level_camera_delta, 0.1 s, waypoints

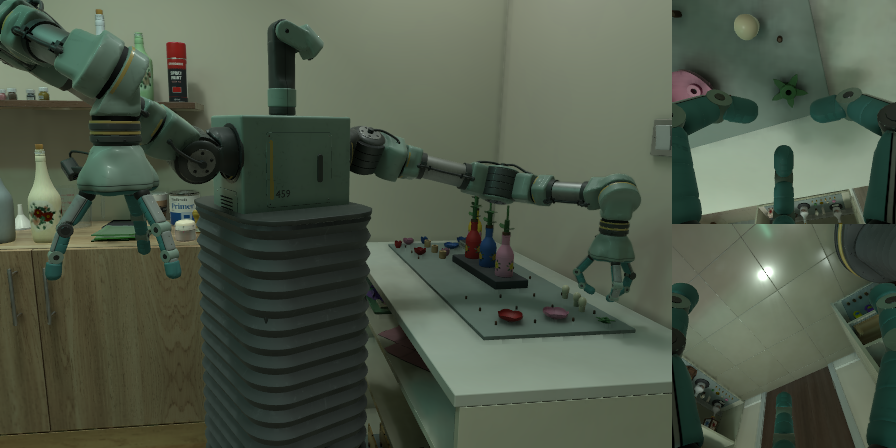R -274 171 645, 0 100 0, 83 0 56, 142, tips 0 -82 147, 71 41 147, -71 41 147. L 624 379 1123, -1 100 1, 95 0 31, 47, tips 0 31 133, 27 -16 133, -27 -16 133. Base. Camera 451, 0 19 98, 100 -1 0

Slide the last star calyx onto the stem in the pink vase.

R500500501500500500500 L501515498499501500499t500500500i500500500m500500500 B500500500
